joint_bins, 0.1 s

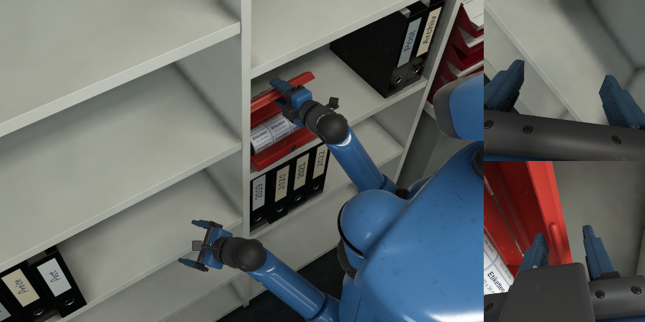R joints -36 26 118 -34 -73 -70, 628 36 1091, 97 4 -22, 22 1 97, 45. L joints 32 -11 136 9 -70 -163, 463 418 879, 76 31 -56, 57 -74 36, 94. Torso joints 551. Camera -242 708 2214, 51 -33 -79, -55 -84 -1

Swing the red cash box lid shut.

126 126 133 129 117 127 123 128 128 128 128 128 128 255 128
